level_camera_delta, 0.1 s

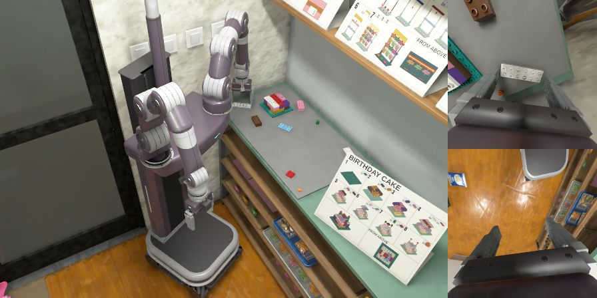R -106 1265 928, 0 100 0, 61 0 79, 94. L 70 1364 1739, 1 100 0, -99 0 17, 94. Base. Camera 2231, -1 70 71, 100 2 0

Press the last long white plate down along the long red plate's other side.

R500500500 L502515500500500500500 B500500500
